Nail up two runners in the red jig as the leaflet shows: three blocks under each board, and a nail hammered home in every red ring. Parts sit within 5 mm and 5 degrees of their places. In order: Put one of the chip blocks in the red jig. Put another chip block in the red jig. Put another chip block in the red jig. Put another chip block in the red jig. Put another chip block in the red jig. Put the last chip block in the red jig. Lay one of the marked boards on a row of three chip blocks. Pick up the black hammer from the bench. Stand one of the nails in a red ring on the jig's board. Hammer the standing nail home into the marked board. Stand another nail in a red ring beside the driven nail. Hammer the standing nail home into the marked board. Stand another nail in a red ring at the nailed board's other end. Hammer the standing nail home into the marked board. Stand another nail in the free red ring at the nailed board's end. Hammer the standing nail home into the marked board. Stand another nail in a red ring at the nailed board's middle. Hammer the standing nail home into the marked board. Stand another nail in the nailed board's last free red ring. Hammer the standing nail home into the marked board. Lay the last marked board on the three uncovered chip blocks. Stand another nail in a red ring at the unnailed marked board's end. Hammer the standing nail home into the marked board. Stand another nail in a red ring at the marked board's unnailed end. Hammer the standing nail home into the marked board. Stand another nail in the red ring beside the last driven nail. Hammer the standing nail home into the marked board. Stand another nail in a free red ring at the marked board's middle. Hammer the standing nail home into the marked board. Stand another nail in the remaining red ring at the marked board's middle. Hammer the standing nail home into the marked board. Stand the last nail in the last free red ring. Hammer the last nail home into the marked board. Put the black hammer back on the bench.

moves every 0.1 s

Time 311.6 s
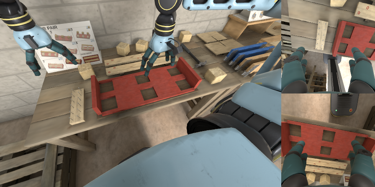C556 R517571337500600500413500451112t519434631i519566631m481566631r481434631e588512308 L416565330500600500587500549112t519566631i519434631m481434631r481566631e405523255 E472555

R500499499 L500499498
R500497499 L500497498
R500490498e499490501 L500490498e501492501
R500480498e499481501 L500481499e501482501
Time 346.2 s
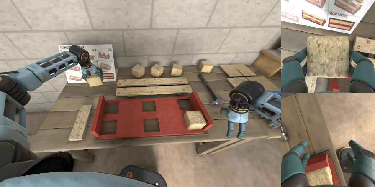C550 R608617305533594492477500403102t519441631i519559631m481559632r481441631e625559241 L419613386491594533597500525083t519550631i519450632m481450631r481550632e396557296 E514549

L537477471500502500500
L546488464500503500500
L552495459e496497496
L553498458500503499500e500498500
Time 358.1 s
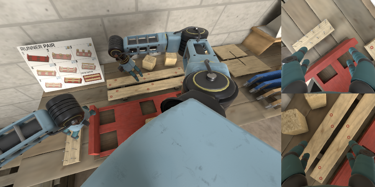C558 R486614362523594526575500434102t519441631i519559631m481559632r481441631e550556347 L434614283470594512538501592103t519559631i519441631m481441631r481559631e399562221 E452557

R505499506500499500500 L479496468501487495500
R510498516500498500500 L470495455501483494500
R519498531500496500500 L464494447501480493500
R526498544501494500500 L462493444500478492500
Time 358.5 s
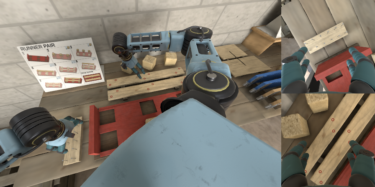C558 R490614370522594526577499437106t519439631i519561631m481561631r481439631e553556347 L424612268475596508519497598103t519559631i519441631m481441631r481559631e393561205 E452557

R531498553501493500500 L462493444500478492500
R533498557501493500500 L462493444499478492500
R534497558501492500500 L461494444499478492500
R534497558501492500500 L461493443499477492500
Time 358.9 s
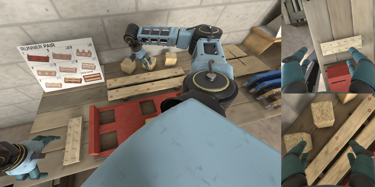C558 R501614390520594527583499444106t519439631i519561631m481561631r481439631e560554345 L411610249483598503492495600103t519559631i519441631m481441631r481559631e392559179 E452557

R534497557501492501500 L461493443500477492500
R533498557501493501500 L461493443500478493500
R532501554501493501500 L461493443500478493500
R529506550502493500500 L462493444500478492500
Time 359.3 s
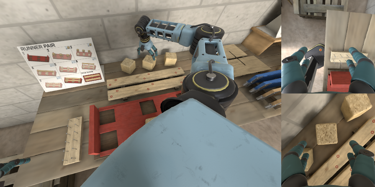C558 R512614411516595528587499451106t519439631i519561631m481561631r481439631e561554345 L397608229492600501465496594103t519559631i519441631m481441631r481559631e401553155 E452557

R521520535 L462493444500478492500
R513531520502497500500 L464494447500479493500
R505527508 L475495462500485495500
R502515502 L487497480
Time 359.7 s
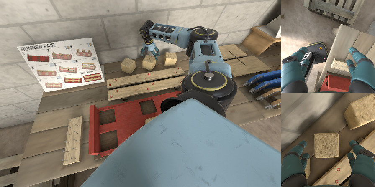C558 R516622418516594530589500454106t519439631i519561631m481561631r481439631e558556345 L387606214500600501446499584103t519559631i519441631m481441631r481559631e412547141 E452557

L497499494
hold
hold
hold
hold
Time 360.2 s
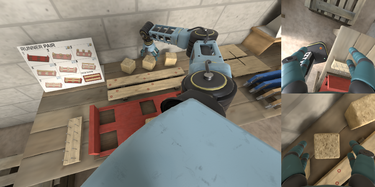C558 R516623418515594531589500454106t519439631i519561631m481561631r481439631e558557345 L386606212500600500445500583103t519559631i519441631m481441631r481559631e413547140 E452557

hold
L501500500
hold
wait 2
R499508500500499500500
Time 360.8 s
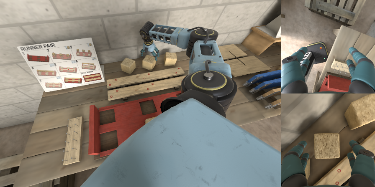C558 R516623418515594531589500454106t519439631i519561631m481561631r481439631e558557345 L386606213500600500445500583103t519559631i519441631m481441631r481559631e413547140 E452557

R497517502500498500500
R497526501
R499530501
R500532499e490507502
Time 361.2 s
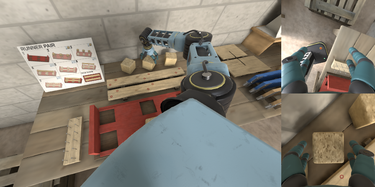C558 R515632419515594530590500456106t519439631i519561631m481561631r481439631e555559346 L386606213500600500445500583103t519559631i519441631m481441631r481559631e413547140 E452557

R501530499
R501520499
hold
hold
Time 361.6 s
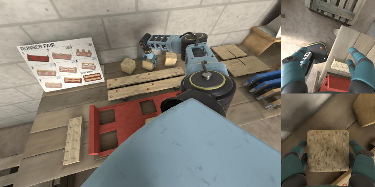C558 R515639419515594531590500456106t519439631i519561631m481561631r481439631e553561346 L386605213500600500445500583103t519559631i519441631m481441631r481559631e413547140 E452557

Rt500505500i500495500m500496500r500504500
hold
Rt500505500r500504500
Rt500505500i500496500m500496500r500504500
Rt500505500i500496500r500504500
Rt500505500i500496500m500497500r500504500
Rt500505500i500496500m500497500r500504500
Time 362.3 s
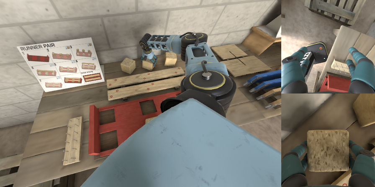C558 R515639419515594531590500456088t519449631i519553631m481554632r481447632e553561346 L386605213500600500445500583103t519559631i519441631m481441631r481559631e413547140 E452557

Rt500499500i500496500m500497500r500504500
Ri500501500m500497500r500504500
Rt500501500i500499500m500501500r500499500
Rt500513501i500483501m500484501r500517501
Rt500525499i500465498m500466498r500534498
Rt500532497i500453493m500454493r500546493
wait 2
R500490499
R500478499
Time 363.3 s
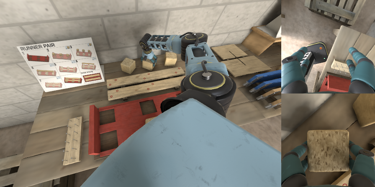C558 R515639419515594531590500456083t519451631i519550631m481550632r481451632e553561346 L386605213500600500445500583103t519559631i519441631m481441631r481559631e413547140 E452557

R500459499
R500443498
R500434498
R497433497
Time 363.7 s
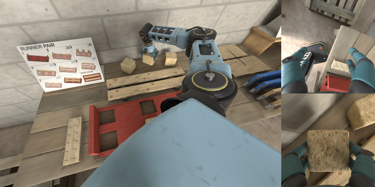C558 R515622419515594531590500456083t519451631i519550631m481550632r481451632e558556345 L386605212500600500445500583103t519559631i519441631m481441631r481559631e413547140 E452557

R487443491499501501500
R474455485498503503500
R460469477497504506500
R449478471497505507500
